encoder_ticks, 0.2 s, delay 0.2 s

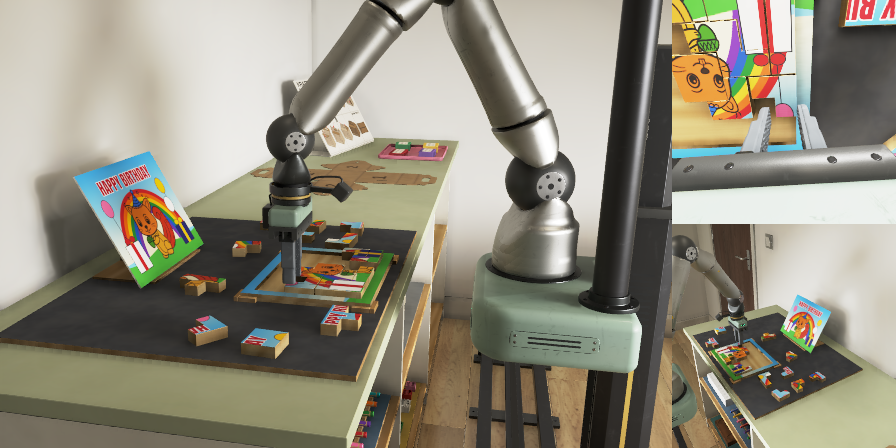R joints -16 22 9 119 -5 39 27, 436 176 853, 0 0 -100, -3 100 0, 30. Torso joints 444. Camera 124 1250 1242, 21 -94 -26, -98 -22 0
1863,2301,2150,3402,1986,2492,2353,30,444

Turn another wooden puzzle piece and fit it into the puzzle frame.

2004,2316,2208,3345,1956,2539,1981,37,444
